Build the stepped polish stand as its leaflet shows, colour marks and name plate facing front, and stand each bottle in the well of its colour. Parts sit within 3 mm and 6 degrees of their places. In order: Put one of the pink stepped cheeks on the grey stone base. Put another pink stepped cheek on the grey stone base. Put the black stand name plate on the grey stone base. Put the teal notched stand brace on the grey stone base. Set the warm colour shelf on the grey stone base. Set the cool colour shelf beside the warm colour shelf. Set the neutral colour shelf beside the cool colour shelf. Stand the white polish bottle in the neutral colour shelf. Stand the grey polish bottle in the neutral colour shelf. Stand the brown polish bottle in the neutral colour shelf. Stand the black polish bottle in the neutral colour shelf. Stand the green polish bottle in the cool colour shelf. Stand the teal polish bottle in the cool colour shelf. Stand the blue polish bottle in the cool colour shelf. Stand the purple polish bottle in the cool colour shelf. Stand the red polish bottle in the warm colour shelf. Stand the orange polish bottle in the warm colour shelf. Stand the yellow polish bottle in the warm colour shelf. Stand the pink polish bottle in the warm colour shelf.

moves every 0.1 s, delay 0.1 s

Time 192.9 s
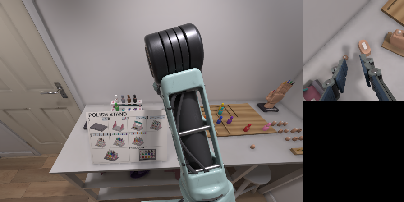C540 R529629410523589540587500451030e509522307 E498540

R553500503498496502500
R554501503498496501500
R552502503498496501500
R552503502498495501500
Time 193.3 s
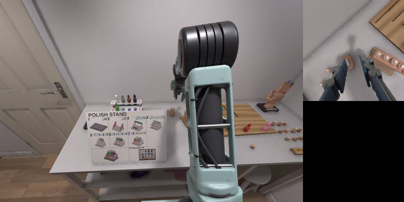C540 R552630411519591538590500456030e524520310 E498540

R553504502498495501500
R553505502498496501500
R553506503498496501500
R553508502498496501500
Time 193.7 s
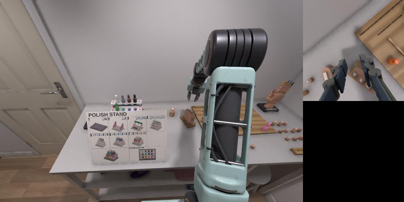C540 R575632412515592536593500462030e540523313 E498540

R553510502498496501500
R551512502498496501500
R551514502499495500500
R551515503499495500500
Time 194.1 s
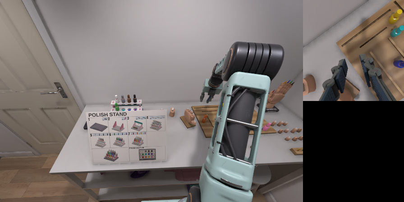C540 R598637412511594533595500469030e555530317 E498540

R551514502498496500500
R551515502498497500500
R550516502499497501500
R547516502500497500500
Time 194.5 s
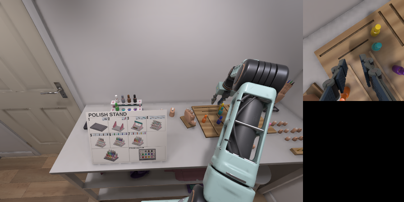C540 R620643413508595531597500475030e570542321 E498540

R540514501500498500500
R526512501
R514510501
R505505501
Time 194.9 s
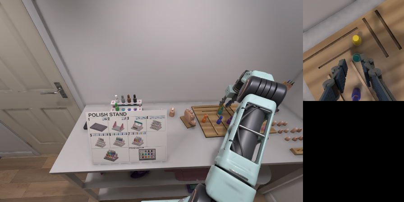C540 R635649413506595530597501477030e581556323 E498540

R502501500500500499500
hold
hold
R500508501
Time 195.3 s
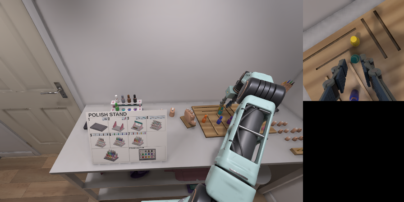C540 R636650413507595530597500477030e582558324 E498540

R502517502
R502520502
R501517501500500500479
R499510500
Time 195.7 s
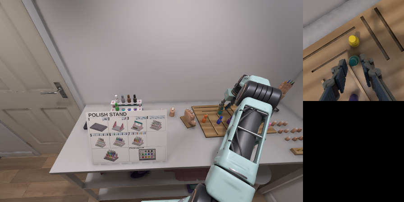C540 R636656413507595530597500477030e582561325 E498540

hold
R500500500
hold
hold
R497491500500500500494
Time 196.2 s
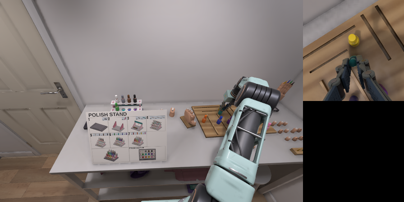C540 R636658413507595530597500477014e583563325 E498540

R492481500
R479472499
R467469499500499500500
R459469499500498500504
